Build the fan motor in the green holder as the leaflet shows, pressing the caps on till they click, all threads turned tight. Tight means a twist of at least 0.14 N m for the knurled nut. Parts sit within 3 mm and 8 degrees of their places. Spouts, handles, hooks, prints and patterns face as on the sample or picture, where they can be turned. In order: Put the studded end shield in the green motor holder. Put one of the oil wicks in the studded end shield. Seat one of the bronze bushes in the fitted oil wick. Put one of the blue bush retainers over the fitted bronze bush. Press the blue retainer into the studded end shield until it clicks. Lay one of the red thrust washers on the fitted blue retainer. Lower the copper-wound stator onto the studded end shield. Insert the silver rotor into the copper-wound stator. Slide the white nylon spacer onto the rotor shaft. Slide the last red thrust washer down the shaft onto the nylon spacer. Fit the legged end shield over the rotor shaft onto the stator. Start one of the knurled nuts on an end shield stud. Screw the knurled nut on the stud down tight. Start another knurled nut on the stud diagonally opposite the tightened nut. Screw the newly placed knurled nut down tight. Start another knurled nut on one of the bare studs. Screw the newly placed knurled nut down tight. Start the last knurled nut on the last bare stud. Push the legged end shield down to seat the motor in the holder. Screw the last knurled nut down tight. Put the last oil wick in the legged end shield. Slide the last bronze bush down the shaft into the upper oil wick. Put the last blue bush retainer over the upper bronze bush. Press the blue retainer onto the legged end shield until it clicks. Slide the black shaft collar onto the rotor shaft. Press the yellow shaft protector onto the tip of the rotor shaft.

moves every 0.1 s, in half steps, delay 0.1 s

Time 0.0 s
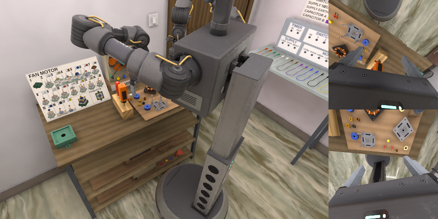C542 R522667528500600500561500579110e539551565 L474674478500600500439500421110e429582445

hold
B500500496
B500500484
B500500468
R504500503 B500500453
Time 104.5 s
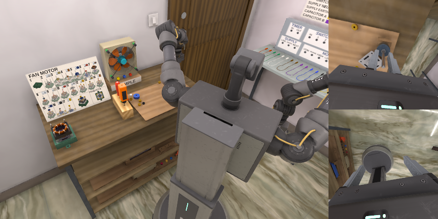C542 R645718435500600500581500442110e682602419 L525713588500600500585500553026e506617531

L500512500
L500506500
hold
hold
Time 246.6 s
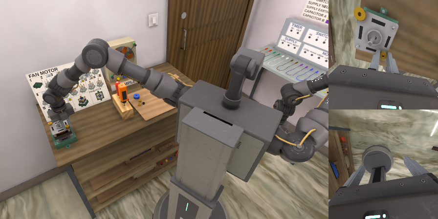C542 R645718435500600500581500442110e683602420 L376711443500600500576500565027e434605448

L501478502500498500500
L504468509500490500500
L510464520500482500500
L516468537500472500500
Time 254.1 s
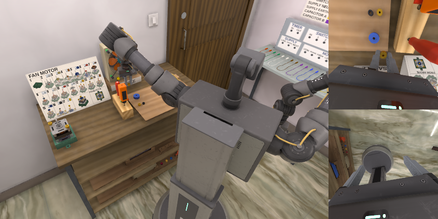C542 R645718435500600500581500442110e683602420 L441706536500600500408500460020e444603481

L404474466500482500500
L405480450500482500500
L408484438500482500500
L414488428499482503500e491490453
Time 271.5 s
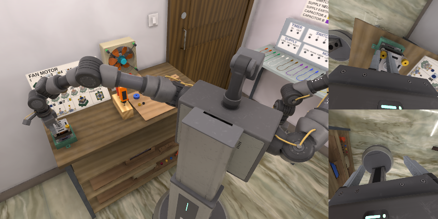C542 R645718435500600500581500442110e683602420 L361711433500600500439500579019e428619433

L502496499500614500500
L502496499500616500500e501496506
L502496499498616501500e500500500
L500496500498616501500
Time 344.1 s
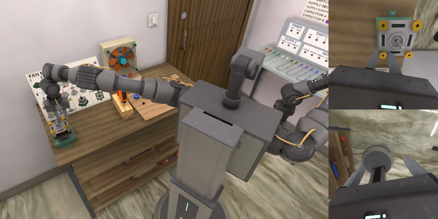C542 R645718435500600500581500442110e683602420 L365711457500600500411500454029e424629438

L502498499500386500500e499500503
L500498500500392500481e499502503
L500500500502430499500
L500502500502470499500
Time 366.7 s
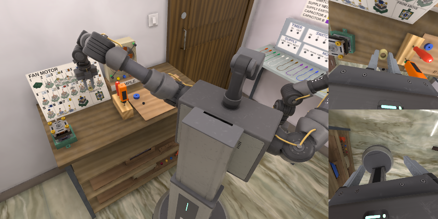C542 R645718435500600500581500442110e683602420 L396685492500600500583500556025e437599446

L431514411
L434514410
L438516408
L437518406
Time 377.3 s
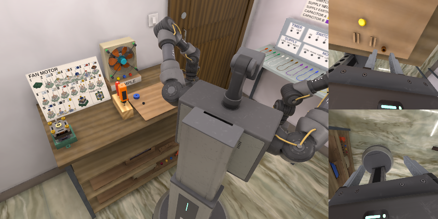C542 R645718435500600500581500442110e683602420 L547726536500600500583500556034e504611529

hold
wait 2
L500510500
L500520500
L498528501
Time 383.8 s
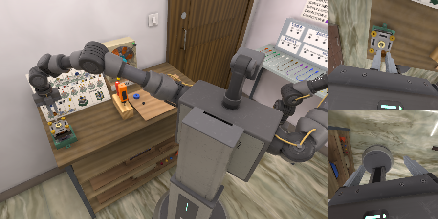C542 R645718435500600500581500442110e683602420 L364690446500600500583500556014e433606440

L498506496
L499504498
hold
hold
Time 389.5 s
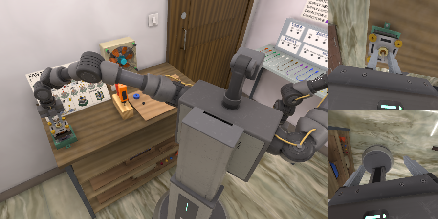C542 R645718435500600500581500442110e683602420 L363704445500600500583500556028e430613438

L512446516500500500534
L525462539
L538478560
L549492578
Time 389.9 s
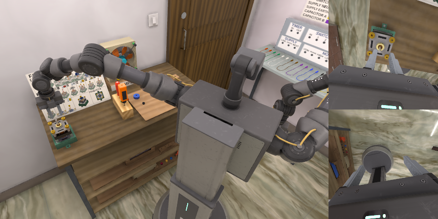C542 R645718435500600500581500442110e683602420 L367694450499600500583501556048e434605440

L557500590
L560506597
L562508597
L560510597
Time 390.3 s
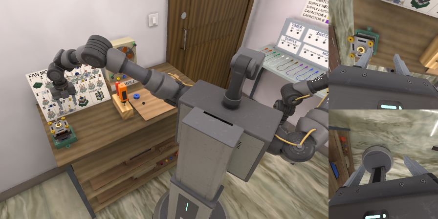C542 R645718435500600500581500442110e682602420 L377694467499600500583501556062e436601443

L560512597
L560512596
L562510597e500504536
L564510596e500506538
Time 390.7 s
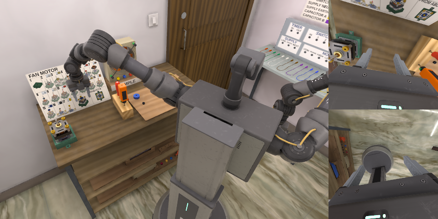C542 R645718435500600500581500442110e682602420 L390697487499600499583501556062e438599451

L563510594
L565510593501500497500
L567510592
L568510589
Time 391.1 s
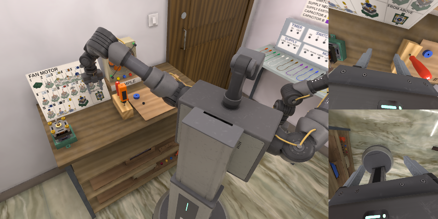C542 R645718435500600500581500442110e683602420 L405699509500600500583500556062e439600463

L571510588
L574512584
L579516580
L586522572
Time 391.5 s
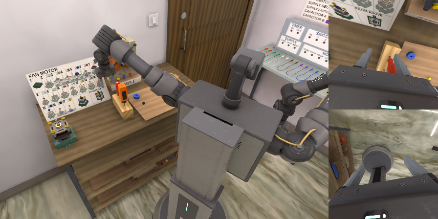C542 R645718435500600500581500442110e683602420 L420701527500600500583500556062e441603475

L591528565
L594536548
L595546532
L590556512
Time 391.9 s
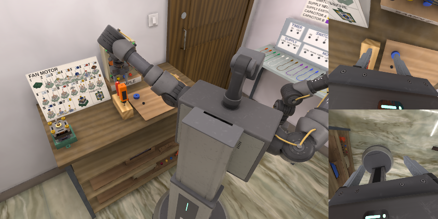C542 R645718435500600500581500442110e683602420 L439708539500600499583500556062e442608485

L581562497
L564558489
L548550488
L528536489
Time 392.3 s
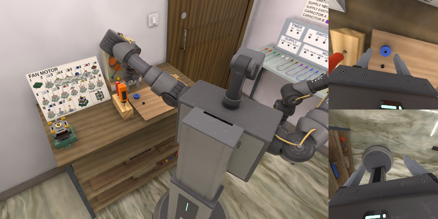C542 R645718435500600500581500442110e683602420 L453719539500600500583500556062e441614489

L515524490
L507512497
L502506499
hold
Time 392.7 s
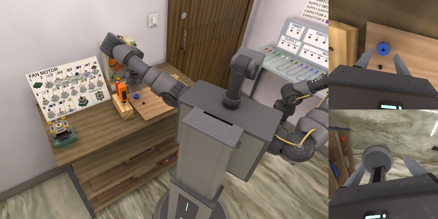C542 R645718435500600500581500442110e683602420 L457725537500600500583500556062e441617490

hold
hold
L500506500
L500516500
L497528499
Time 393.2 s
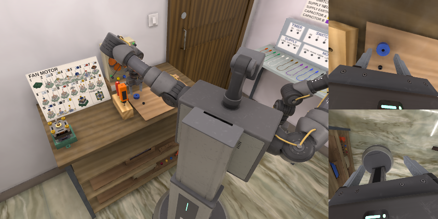C542 R645718435500600500581500442110e683602420 L457726538500600500583500556062e441619491

L497534499
L498532501
L501524502
L500516500
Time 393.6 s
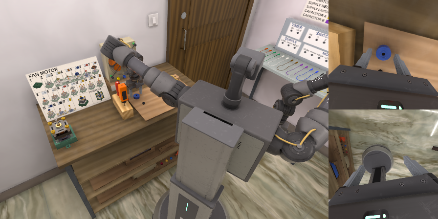C542 R645718435500600500581500442110e683602420 L457732538500600500583500556062e440622493

L501510497
hold
L500502500
hold
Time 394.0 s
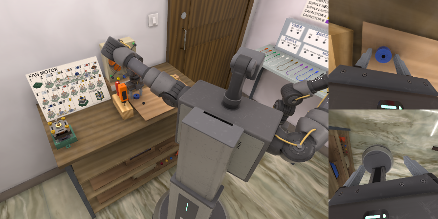C542 R645718435500600500581500442110e683602420 L457734537500600500583500556062e440624493

L500500500500500500470
hold
hold
hold
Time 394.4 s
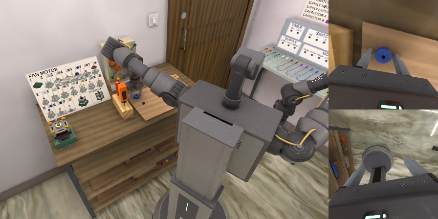C542 R645718435500600500581500442110e683602420 L457734538500600500583500556052e440624494

hold
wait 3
L500488500
L498476501
L487454506
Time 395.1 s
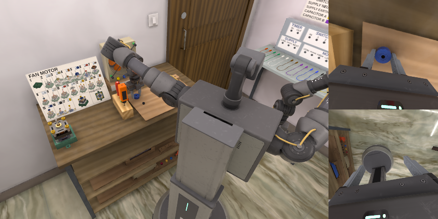C542 R645718435500600500581500442110e683602420 L456734538500600500583500556043e440623493

L473436513
L452424516
L434422514
L419424503
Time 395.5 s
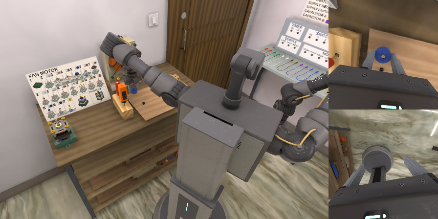C542 R645718435500600500581500442110e683602420 L451722540500600500583500556043e441616490

L414430488
L413436471
L415444457
L417450443
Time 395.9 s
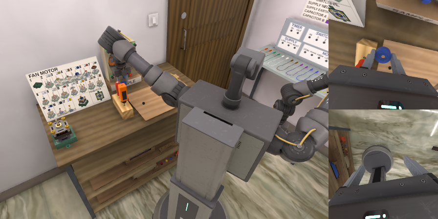C542 R645718435500600500581500442110e683602420 L434707538500600500583500556043e442607482

L419458434
L423464428
L425466423
L430472419
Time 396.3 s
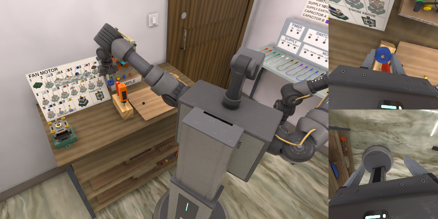C542 R645718435500600500581500442110e683602420 L417698525500600500583500556043e442600472

L431476413
L435480411
L436482409
L435486407
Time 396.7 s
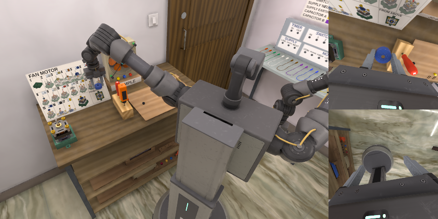C542 R645718435500600500581500442110e683602420 L403693508501600500583499556043e441597460

L438490408
L440492407
L440494404
L442498403
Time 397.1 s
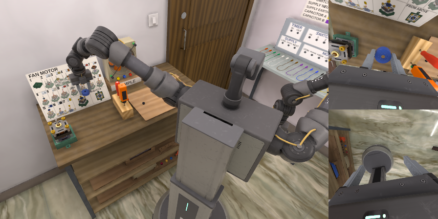C542 R645718435500600500581500442110e683602420 L389690488501600500583499556043e440596451

L442502403
L442506403
L442510403
L445512409
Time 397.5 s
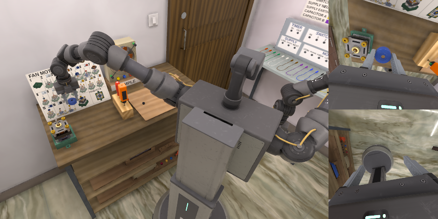C542 R645718435500600500581500442110e683602420 L377691468501600500583499556043e437599445

L448516414
L457518430
L466518443
L477518462
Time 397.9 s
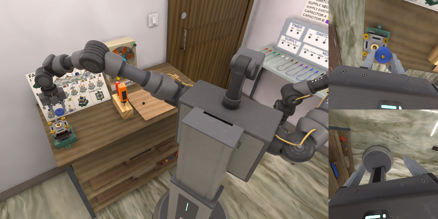C542 R645718435500600500581500442110e683602420 L367694451501600500583499556043e433607440

L488516479
L496512491
L498508496
hold
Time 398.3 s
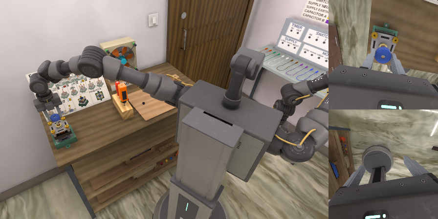C542 R645718435500600500581500442110e683602420 L363698445500600500583500556043e431611439

hold
hold
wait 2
L502510499
L502520499
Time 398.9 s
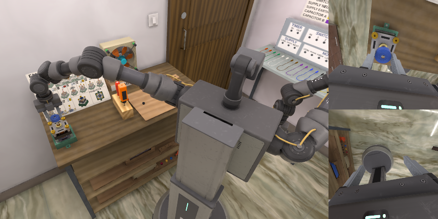C542 R645718435500600500581500442110e683602420 L363699445500600500583500556043e431611439

L501524502
L498522501
L500522500
L500524500
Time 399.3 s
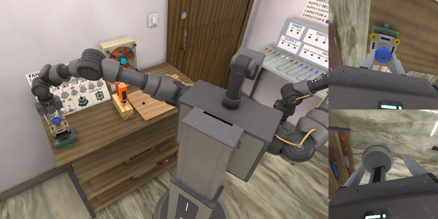C542 R645718435500600500581500442110e683602420 L363703445501600500583500556043e430613438

L500524500
L500522500
L502516499
L500508500
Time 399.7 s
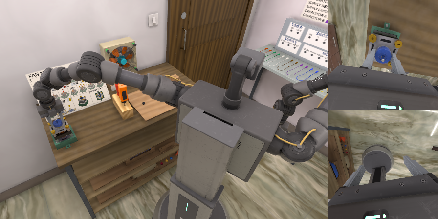C542 R645718435500600500581500442110e683602420 L363708445501600500583499556043e429616438

L500502500
hold
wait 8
L500502500
L500504500
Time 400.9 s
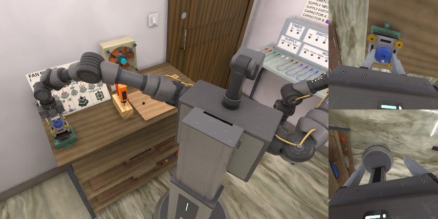C542 R645718435500600500581500442110e683602420 L363709445500600500583500556043e428617438

L500506500
L499506498
L502504499
L502504499
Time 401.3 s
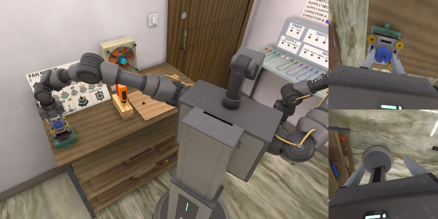C542 R645718435500600500581500442110e683602420 L363710445501600500583500556043e428618438

L502504499
L500504500
L500504500
L500504500
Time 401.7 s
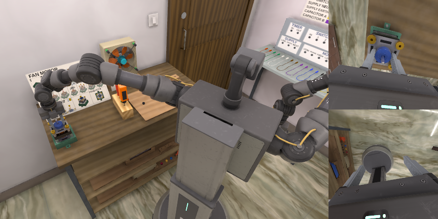C542 R645718435500600500581500442110e683602420 L363711445500600500583500556043e428618438

hold
L500500500
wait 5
L500500500501500502510
L500500500501500502507
L500500500500500500500
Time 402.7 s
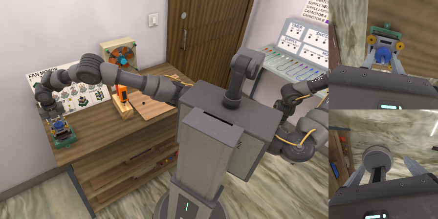C542 R645718435500600500581500442110e683602420 L363711445500600500583500556043e428618437

L500500500
hold
hold
hold
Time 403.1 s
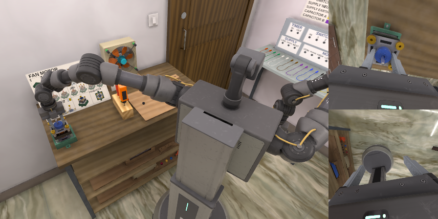C542 R645718435500600500581500442110e683602420 L363711445500600500583500556050e428618437

hold
L502496499
L501490497
L501482497
L502478499
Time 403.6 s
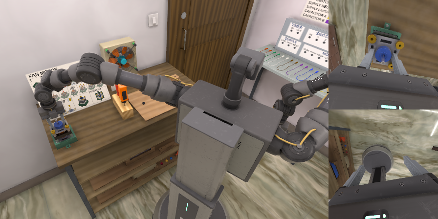C542 R645718435500600500581500442110e683602420 L363710445500600500583500556050e428617437

L502480499
hold
hold
L500500500500500500476
